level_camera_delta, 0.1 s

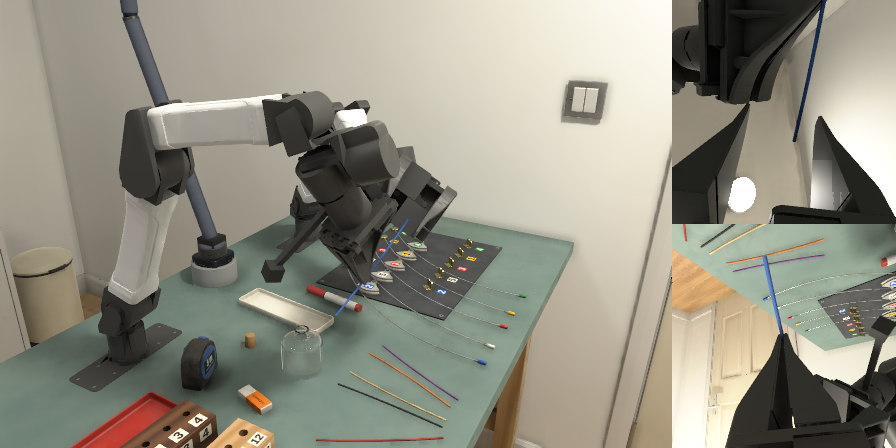R 37 360 698, 48 81 33, -61 3 80, 2. L 91 296 753, -6 -35 -93, 81 53 -25, 59. Camera 568, 0 37 93, 100 0 0

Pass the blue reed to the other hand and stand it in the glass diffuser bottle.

R500500500500500500498 L502509491503499501496
